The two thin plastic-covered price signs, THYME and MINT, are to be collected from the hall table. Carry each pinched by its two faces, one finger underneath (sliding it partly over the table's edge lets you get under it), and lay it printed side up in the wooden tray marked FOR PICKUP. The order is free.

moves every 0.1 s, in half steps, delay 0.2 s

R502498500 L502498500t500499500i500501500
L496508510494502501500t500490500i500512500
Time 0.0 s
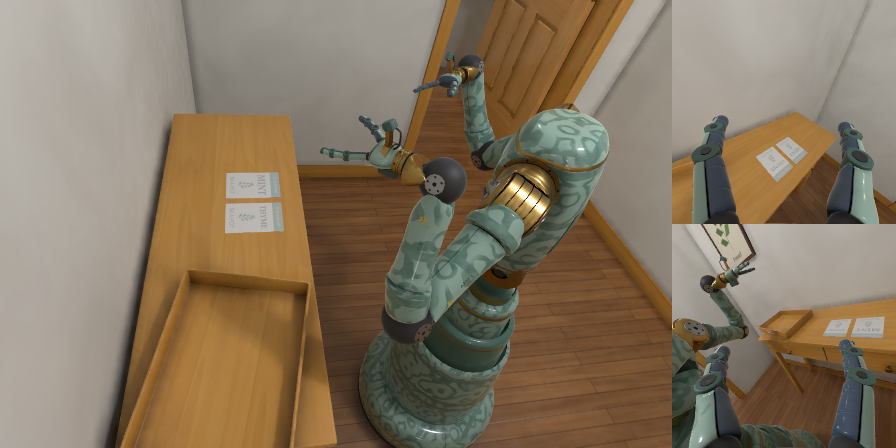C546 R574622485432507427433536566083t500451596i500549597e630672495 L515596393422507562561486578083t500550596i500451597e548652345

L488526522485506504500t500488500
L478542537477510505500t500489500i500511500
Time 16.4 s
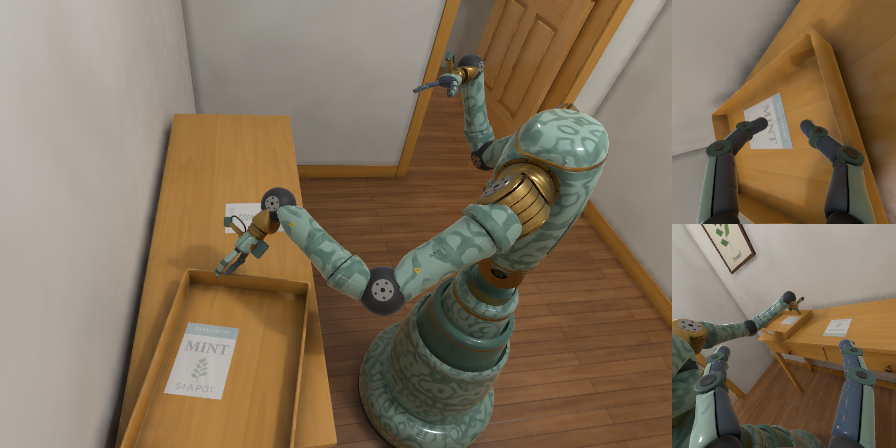C546 R573622485432507427433536566083t500450596i500549597e630672495 L465671380442570458538569562025t500518596i500482597e539653360

L509500556497536493500
L508500556497536491500
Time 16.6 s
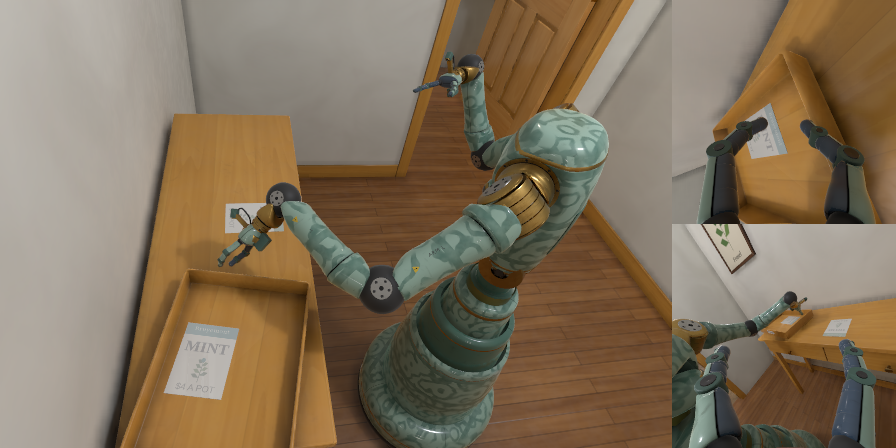C546 R573622485432507427433536566083t500450596i500549597e630672495 L466672386439571464547569555025t500518596i500482597e539653361

L508500556495534491500e491496517
L508500556495534493500
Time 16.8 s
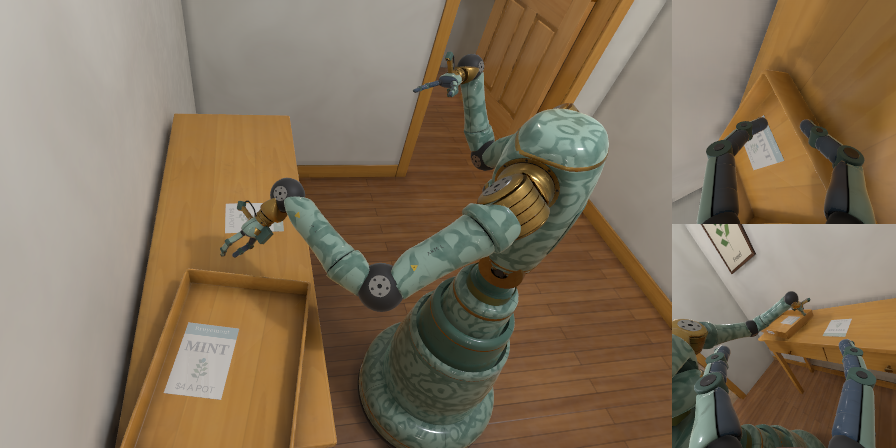C546 R573622485432507427433536566083t500450596i500549597e630672495 L466672393437572472556568547025t500518596i500482597e538654362

L508500556495534493500
L508500556495534491500
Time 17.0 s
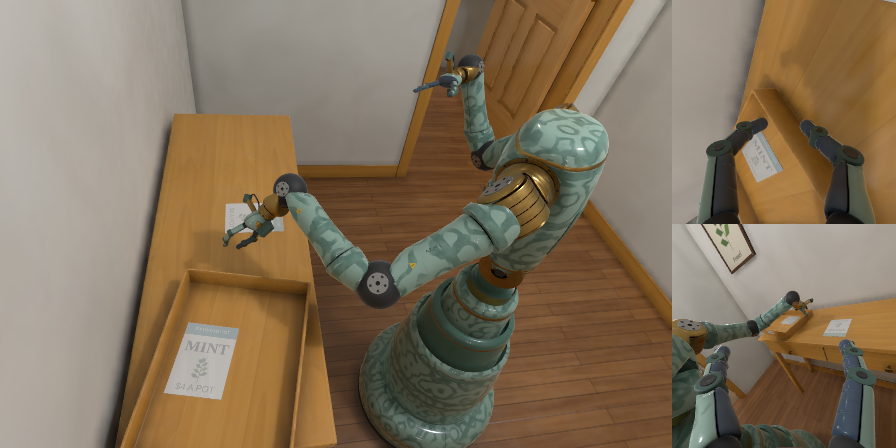C546 R573622485432507427433536566083t500450596i500549597e630672495 L467672399436574479564567538025t500518596i500482597e537653364

L508500554495536491500
L508500556497536493500
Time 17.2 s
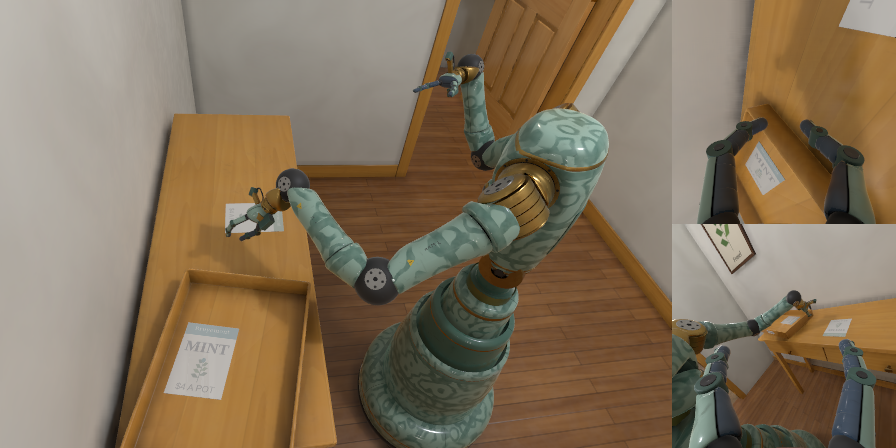C546 R574622485432507427433536566083t500450596i500549597e630672495 L467673405436575486570565528025t500518596i500482597e537653366

L508500556497534493500
L508502556495534493500
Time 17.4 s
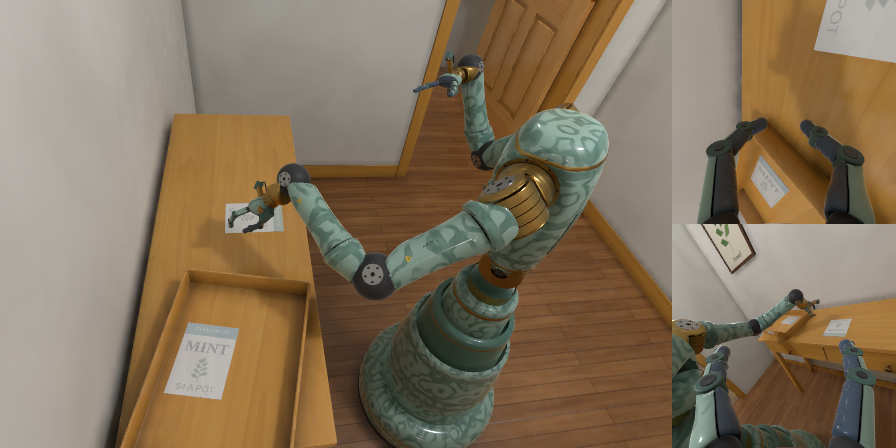C546 R573622485432507427433536566083t500450596i500549597e630672495 L468673412437577493575563517025t500518596i500482597e536653369

L506506556495534491500
L506512556495534491500
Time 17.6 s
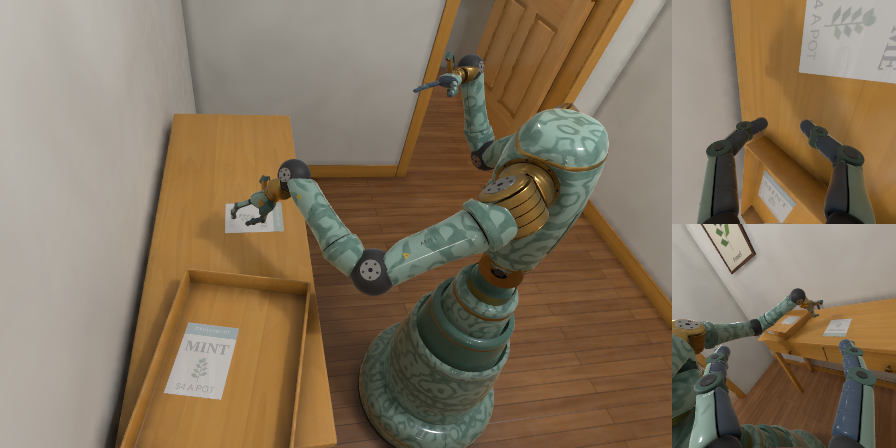C546 R574622485432507427433536566083t500450596i500549597e630672495 L468673418438579500578562506025t500518596i500482597e535653372

L507520558495534493500
L508530556497534493500
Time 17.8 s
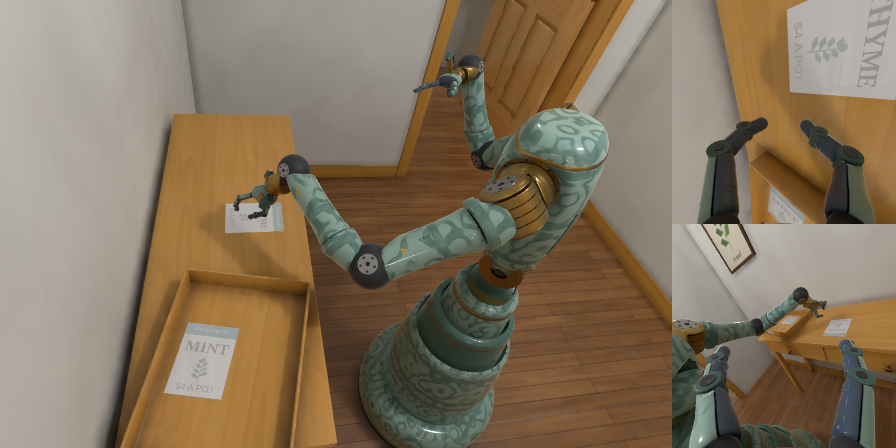C546 R574622485432507427433536566083t500450596i500549597e630672495 L469674424441581506581559495025t500518596i500482597e534653375

L507532548497528493500
L507528535497520495500
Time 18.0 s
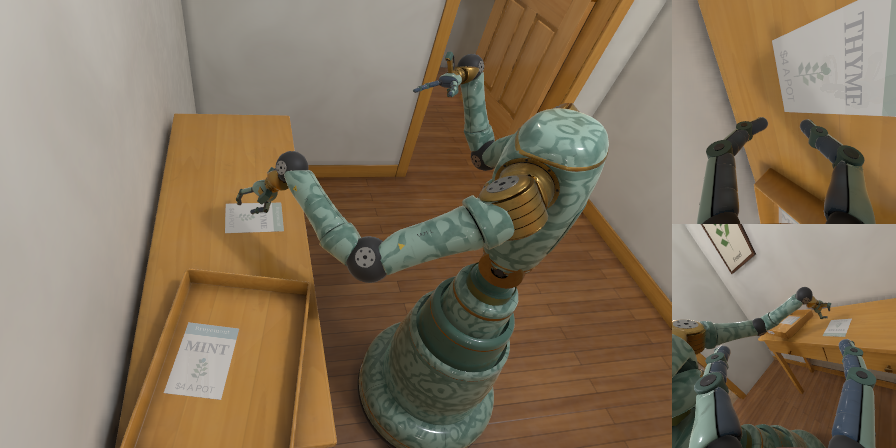C546 R574622485432507427433536566083t500450596i500549597e630672495 L469678432446583514580556481025t500518596i500482597e534653379

L503516519
hold
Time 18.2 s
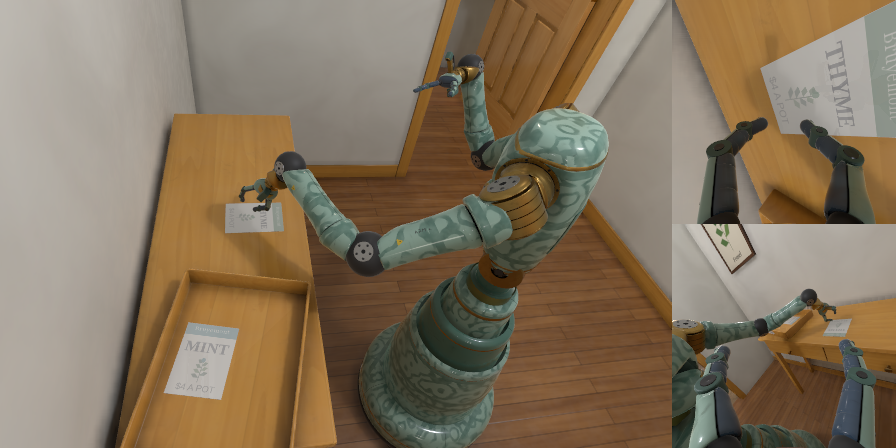C546 R574622485432507427433536566083t500450596i500549597e630672495 L470681436448584516580554475025t500518596i500482597e534654382

hold
hold
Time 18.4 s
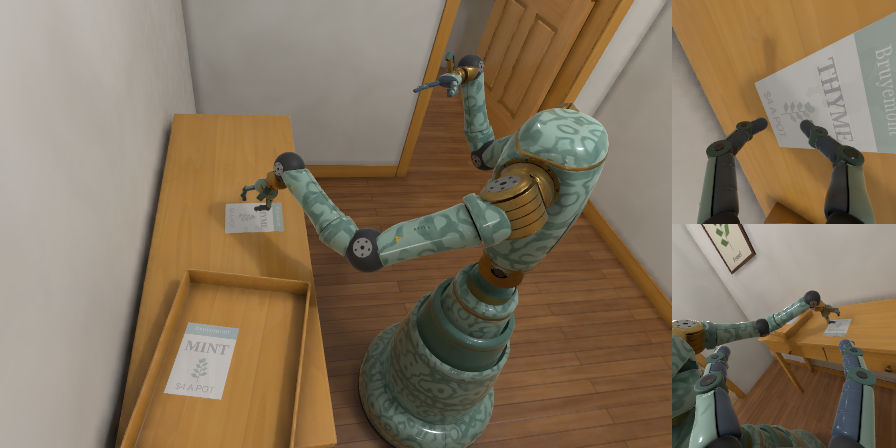C546 R574622485432507427433536566083t500450596i500549597e630672495 L470682437449584517580554473025t500518596i500482597e534654383

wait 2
L502498498500502500500
hold
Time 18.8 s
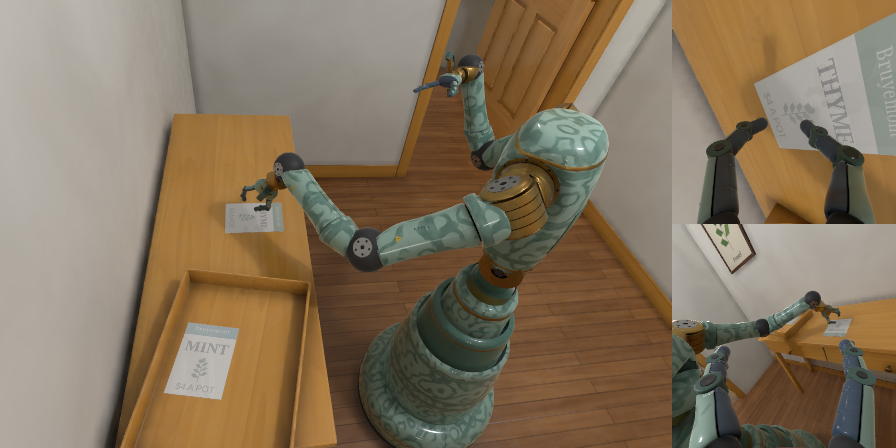C546 R574622485432507427433536566083t500450596i500549597e630672495 L470682437449584517580554473025t500518596i500482597e534654383

hold
L498514500
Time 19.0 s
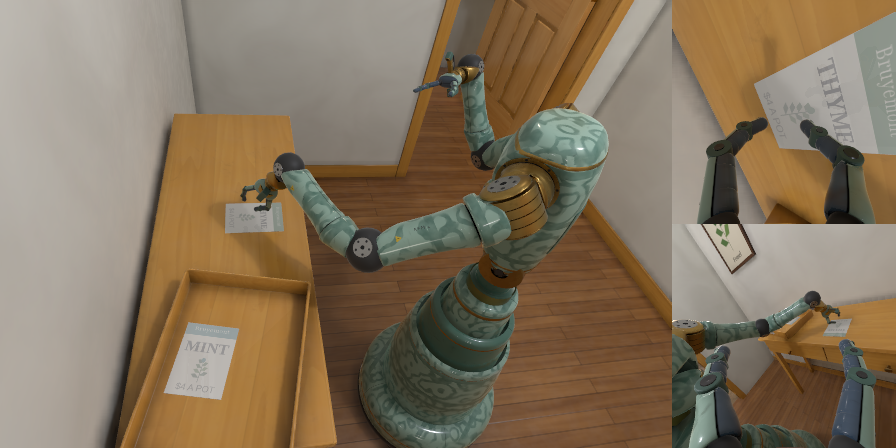C546 R574622485432507427433536566083t500450596i500549597e630672495 L470682437449584518579554472025t500518596i500482597e534654383

L496528501
L496532501
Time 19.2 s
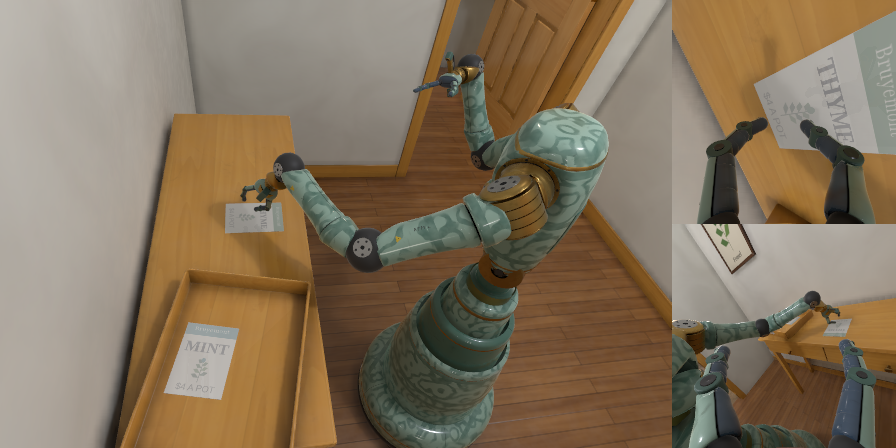C546 R574622485432507427433536566083t500450596i500549597e630672495 L469684437449584518579554472025t500518596i500482597e534654383

L500528502
L520516503
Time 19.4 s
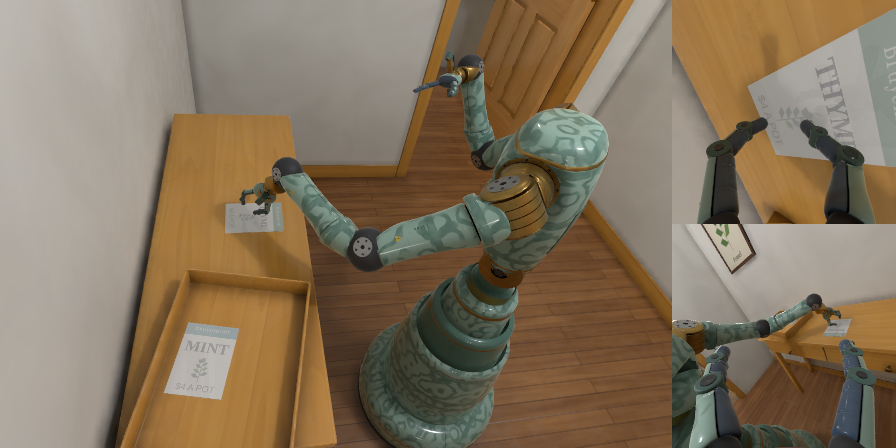C546 R574622485432507427433536566083t500450596i500549597e630672495 L469688438449584518579554472025t500518596i500482597e535655384

L544504505t500501500
L562502508500500498500t500504501
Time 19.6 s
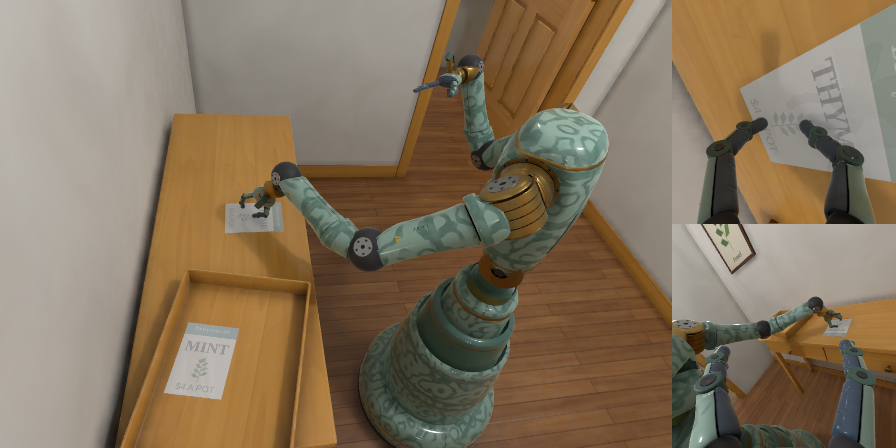C546 R574622485432507427433536566083t500450596i500549597e630672495 L470690438449584518579554472023t500515596i500482597e535656384

L571500509t500505501
L575500510e512514478
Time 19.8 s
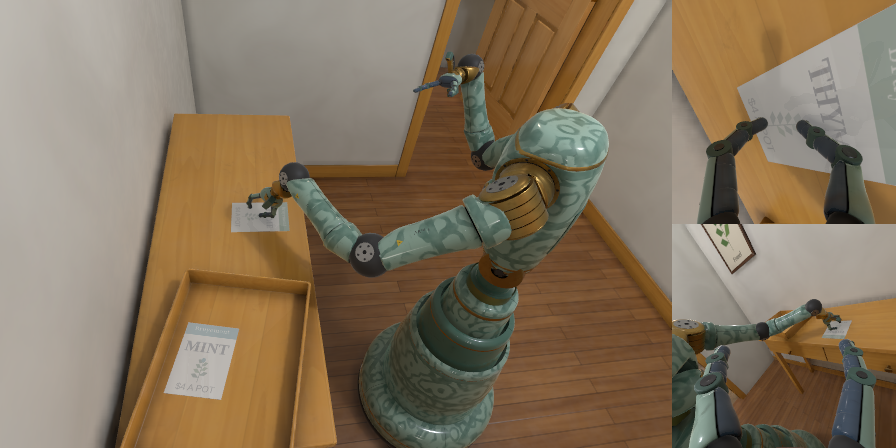C546 R574622485432507427433536566083t500450596i500549597e630672495 L478690439449584518580554472022t500515595i500482597e537659381

L575500510t500506501
L564500506498500498500
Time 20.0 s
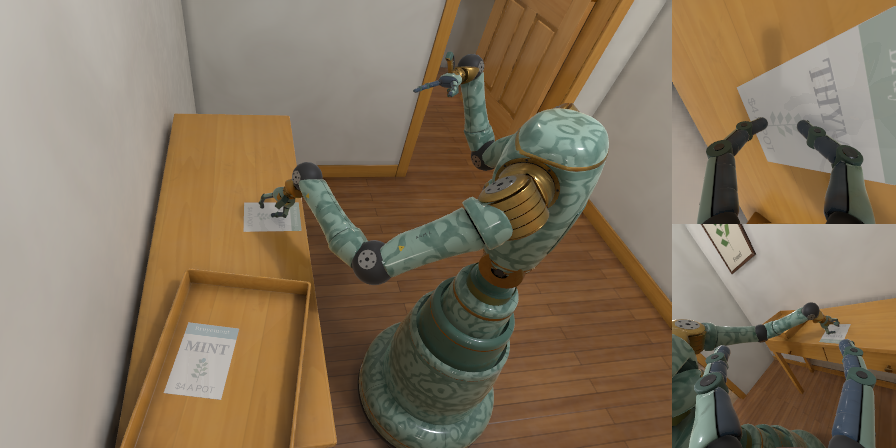C546 R574622485432507427433536566083t500450596i500549597e630672495 L484690440450584518580554472023t500516596i500482597e538660379

L552496506500500500500t500507502
L534480503501500504500t500507502
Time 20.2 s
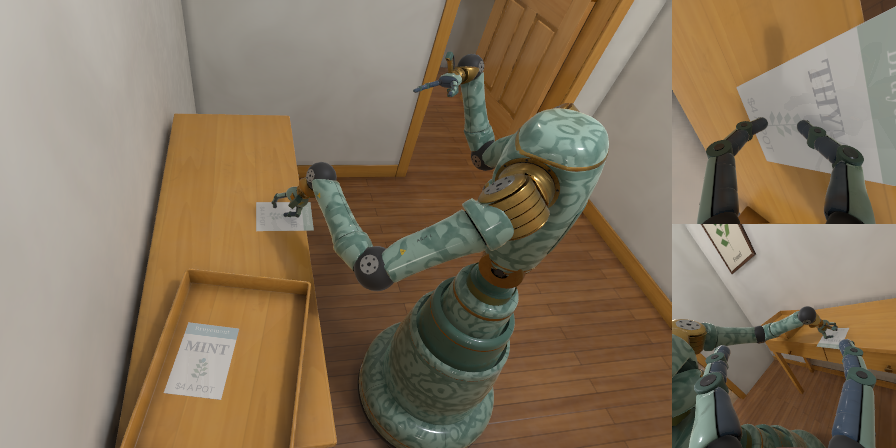C546 R574622485432507427433536566083t500450596i500549597e630672495 L491690441450585517580553472023t500516595i500482597e540662377

L524462502504500513500t500507502
L534466501509498522500t500501500
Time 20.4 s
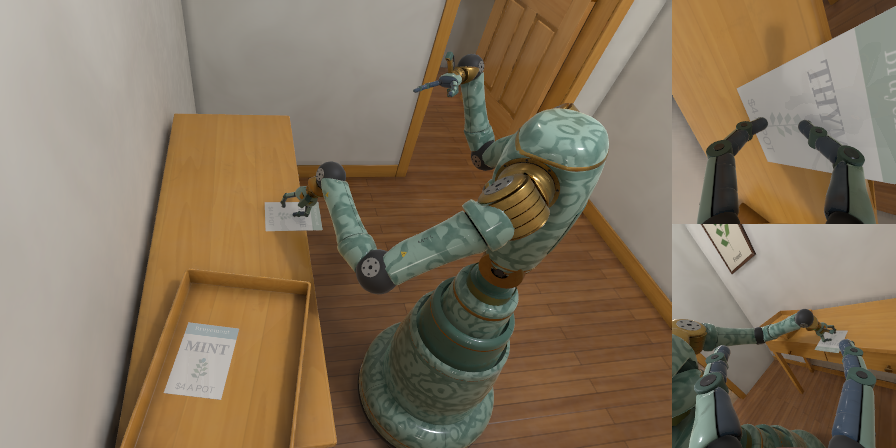C546 R574622485432507427433536566083t500450596i500549597e630672495 L495688442449584518579554472028t500521597i500482597e540662376

L550482502510498530500t500497499
L560494503511498532500t500496499
